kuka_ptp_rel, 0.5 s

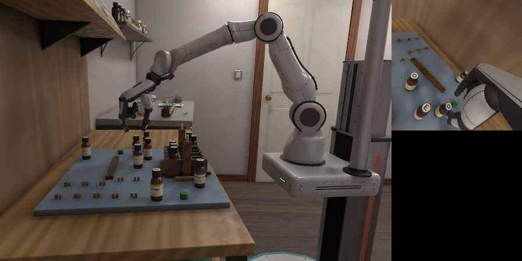R joints 19 22 92 21 45 -66, 716 -123 140, 0 0 -100, 96 26 0, 26, tips 22 33 176, 22 100 178, 9 61 105, -14 57 94, -30 56 84. Torso joints 484. Base. Camera 626 1004 365, -13 -97 -21, -99 13 2

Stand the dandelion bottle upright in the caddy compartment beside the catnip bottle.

PTP_REL {A1 -0.17, A2 1.22, A3 2.02, A4 3.04, A5 -3.21, A6 -1.77}
GRIP(18.0)
SET_thumb({thumb_x 0.2, thumb_y 6.5, thumb_z -0.1})
SET_index({index_x 0.2, index_y -6.1, index_z 0.1})
